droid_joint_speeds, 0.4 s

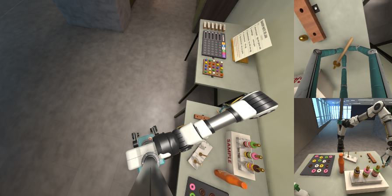R joints -11 125 -86 88 19 37 157, 110 -793 49, -4 1 -100, 16 -99 -1, 19, tips 0 -4 198, 16 14 200, -16 14 200. Torso joints 263. Base. Camera 127 -29 1038, 35 -10 -93, -29 -96 -1

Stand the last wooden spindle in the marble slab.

[-0.18, 0.04, 0.04, -0.22, -0.38, 0.62, -0.43, 0.98, 0.000, 0.000, 0.000, 0.000, 0.000, 0.000, 0.000, 0.000, 0.000, -0.001, 0.000, 0.000, 0.000]
